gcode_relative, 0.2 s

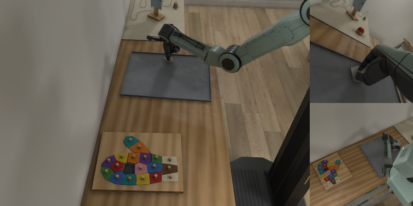R 567 -446 31, 0 -3 -100, -29 -96 3, 1, tips 19 41 148, 21 69 151, 8 52 87, -13 49 77. Base. Camera 586 976 1046, 3 -72 -70, -100 -5 1

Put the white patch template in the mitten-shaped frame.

G91 G1 X0.0 Y0.0 Z0.0 A0.0 B0.0 C0.0 S0.0
